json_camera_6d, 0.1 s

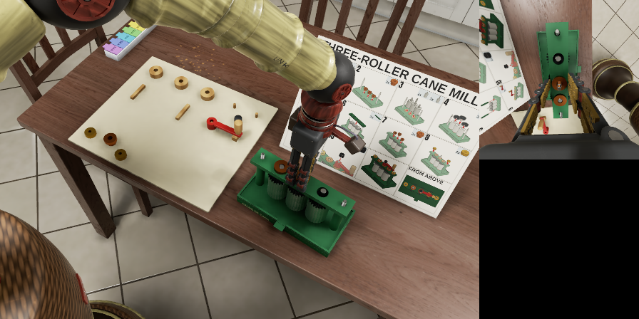R 135 28 889, -2 57 82, -58 66 -48, 40. Camera 898, 1 -57 -82
{"arm": {"position": [0.135, 0.028, 0.889], "rotation": [0.813, 0.484, -0.322, -0.581, 0.661, -0.475], "gripper": 0.040}}

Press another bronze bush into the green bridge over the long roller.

{"arm": {"position": [0.135, 0.027, 0.888], "rotation": [0.813, 0.485, -0.321, -0.581, 0.662, -0.474], "gripper": 0.040}}
